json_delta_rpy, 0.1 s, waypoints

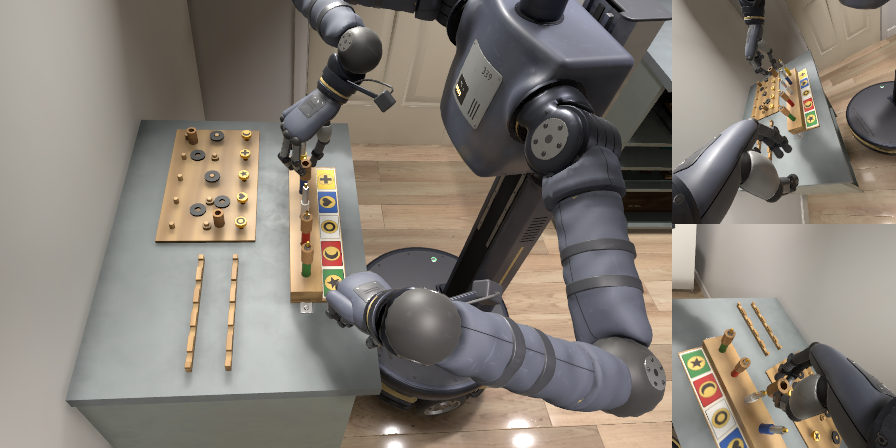R 435 42 183, 0 0 -100, 93 37 -1, 12, tips 15 34 123, 24 61 125, 5 61 125, -10 43 56, -22 42 51. L 415 390 204, 0 0 -100, -21 98 0, 31, tips 15 -24 124, 24 -70 125, 6 -70 125, -10 -40 66, -21 -39 60. Base. Camera 571 695 829, -19 -61 -77, -98 21 8

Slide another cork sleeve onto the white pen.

{"right": {"position": {"x": -1.3, "y": -0.2, "z": -5.2}, "rotation": {"roll": 0.1, "pitch": -0.3, "yaw": 0.1}, "grip": 0.00, "thumb": {"thumb_x": 2.9, "thumb_y": 22.7, "thumb_z": -8.9}, "index": {"index_x": -3.0, "index_y": -13.2, "index_z": -5.0}, "middle": {"middle_x": 0.6, "middle_y": -10.7, "middle_z": -4.7}, "ring": {"ring_x": -0.2, "ring_y": 0.3, "ring_z": -0.2}, "little": {"little_x": 0.7, "little_y": -1.0, "little_z": 0.7}}, "left": {"position": {"x": 0.3, "y": -0.6, "z": -0.7}, "rotation": {"roll": -0.4, "pitch": 0.4, "yaw": 0.0}, "thumb": {"thumb_x": 0.7, "thumb_y": 0.1, "thumb_z": -0.4}, "index": {"index_x": 0.0, "index_y": 0.2, "index_z": 0.0}, "middle": {"middle_x": 0.9, "middle_y": 0.8, "middle_z": 0.1}, "ring": {"ring_x": -0.1, "ring_y": 0.3, "ring_z": -0.6}, "little": {"little_x": 0.7, "little_y": -0.8, "little_z": -0.9}}, "base": {"forward": 0.3, "left": 0.0, "turn_left": 0.0}}
